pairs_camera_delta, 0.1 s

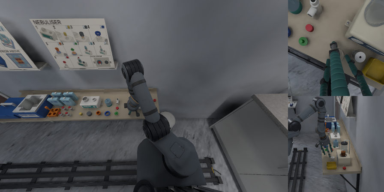R -122 133 912, -22 38 90, 33 -84 44, 70. Camera 840, 0 -61 -79

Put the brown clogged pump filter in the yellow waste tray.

position x=+0 y=-14 z=-17 rotation rx=+0.1 ry=+0.0 rz=+0.0
